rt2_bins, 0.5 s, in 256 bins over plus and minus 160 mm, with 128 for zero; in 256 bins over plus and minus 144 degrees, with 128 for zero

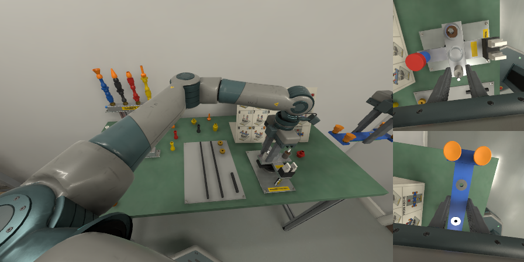R 767 -388 197, 0 0 -100, -86 -50 0, 37. L 583 -75 115, 0 0 -100, -86 -50 0, 36. Base. Head 26 42. Camera 132 34 579, 66 33 -67, 44 -90 0

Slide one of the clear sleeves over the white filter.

0 128 128 128 128 128 128 204 134 119 127 128 128 128 166 128 128 128 128 128
